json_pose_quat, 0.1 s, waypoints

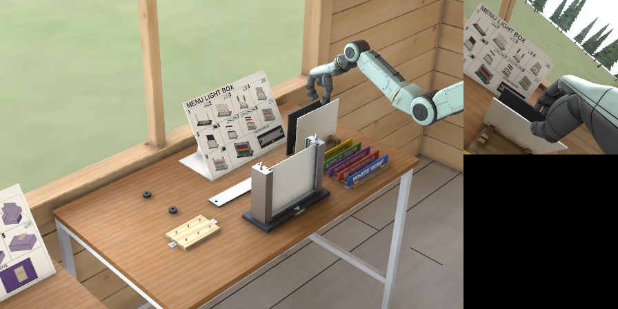R 242 -754 232, 2 -5 -100, 28 -96 6, 23, tips 20 35 148, 31 77 150, 8 77 150, -14 49 79. Base. Camera 1550 1085 1344, -39 -76 -52, -89 46 -1
{"arm": {"position": [0.242, -0.754, 0.232], "rotation": [0.028, 0.990, 0.141, 0.008], "gripper": 0.023, "thumb": [0.020, 0.035, 0.148], "index": [0.031, 0.077, 0.150], "middle": [0.008, 0.077, 0.150], "ring": [-0.014, 0.049, 0.079]}, "base": [0.000, 0.000, 0.000]}

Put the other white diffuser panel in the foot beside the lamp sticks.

{"arm": {"position": [0.236, -0.760, 0.216], "rotation": [0.033, 0.990, 0.139, 0.007], "thumb": [0.020, 0.034, 0.149], "middle": [0.009, 0.078, 0.150]}, "base": [0.000, 0.000, -0.001]}
